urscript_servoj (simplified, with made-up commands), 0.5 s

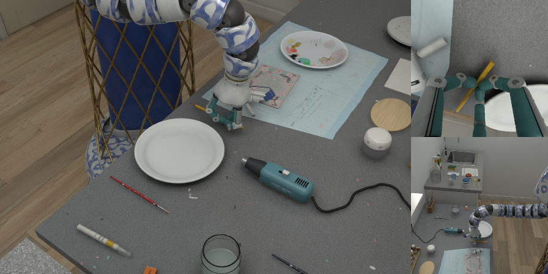R joints -73 7 26 20 48 -37 109, 523 204 14, -5 -11 -99, 70 -71 5, 3, tips 0 -14 132, 6 4 131, -6 4 132. Torso joints 657. Camera 1344 3 782, -71 13 -70, 17 99 1
servoj([-1.2681, 0.1250, 0.4507, 0.3433, 0.8433, -0.6477, 1.8994])
rq_move(249)
set_thumb([0.000, -0.014, 0.132])
set_index([0.006, 0.004, 0.131])
set_middle([-0.006, 0.004, 0.132])
set_torso([0.657])

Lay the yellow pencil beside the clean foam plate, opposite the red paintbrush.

servoj([-1.3322, 0.1182, 0.4763, 0.3239, 0.8793, -0.6256, 1.8930])
rq_move(255)
set_thumb([0.000, -0.011, 0.131])
set_index([0.003, 0.002, 0.129])
set_middle([-0.002, 0.002, 0.129])
set_torso([0.656])
